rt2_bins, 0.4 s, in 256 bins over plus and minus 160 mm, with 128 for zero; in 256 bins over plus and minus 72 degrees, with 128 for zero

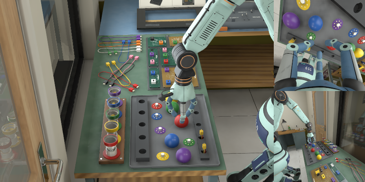R 370 53 111, 1 0 -100, 0 -100 0, 36, tips 0 -26 147, 23 13 146, -22 13 146. Base. Camera 504 1289 1061, 2 -83 -56, -100 0 -3

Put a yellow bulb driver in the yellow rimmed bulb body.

0 75 141 107 128 128 128 190 128 128 128 128 128 128 128 128 128 128 128 128
